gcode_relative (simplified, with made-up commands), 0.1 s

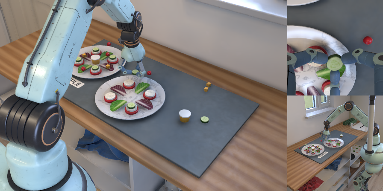R 549 178 62, 12 2 -99, 69 -72 7, 27, tips 0 -22 132, 18 10 132, -18 10 132. Base. Camera -267 -574 829, 59 51 -63, 65 -76 -2

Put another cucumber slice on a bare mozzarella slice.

G91 G1 X-9.7 Y0.7 Z-4.4 A0.0 B0.0 C0.0 S12.0
